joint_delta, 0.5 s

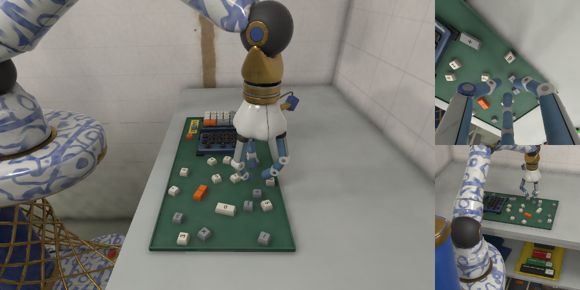R joints -9 50 -34 76 28 63 50, 608 -108 62, -1 0 -100, 20 -98 0, 24, tips 0 -20 146, 17 10 146, -17 10 146. Torso joints 498. Base. Camera 554 -497 372, -4 84 -54, 100 3 -3

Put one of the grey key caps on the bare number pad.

R516522505497512478503501t500500500i500500500m500500500
